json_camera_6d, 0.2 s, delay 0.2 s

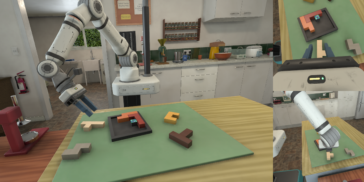R -186 82 558, 68 71 16, -5 27 -96, 41. Camera 312, -5 -96 -29
{"arm": {"position": [-0.186, 0.082, 0.558], "rotation": [0.730, -0.649, -0.216, -0.047, 0.267, -0.963], "gripper": 0.041}}

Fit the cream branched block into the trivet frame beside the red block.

{"arm": {"position": [-0.191, 0.085, 0.558], "rotation": [0.716, -0.645, -0.268, -0.100, 0.285, -0.953], "gripper": 0.041}}
